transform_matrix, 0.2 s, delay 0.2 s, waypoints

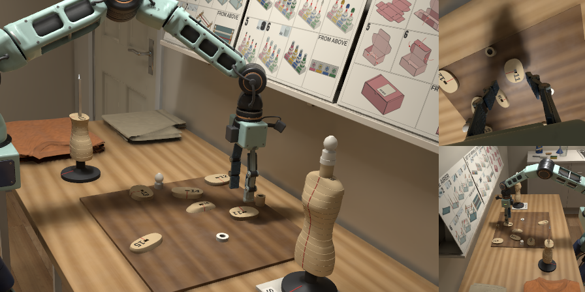R 618 -167 84, -1 1 -100, -14 -99 0, 72. Base. Camera -115 -1189 634, 51 79 -33, 85 -52 7
matrix: 0.991 -0.135 -0.008 0.618 -0.135 -0.991 0.005 -0.167 -0.009 -0.004 -1.000 0.084; gripper: 0.072
base: 0.000 0.000 0.000

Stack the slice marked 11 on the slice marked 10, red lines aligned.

matrix: 0.991 -0.135 0.000 0.625 -0.135 -0.991 0.002 -0.176 0.000 -0.002 -1.000 0.078
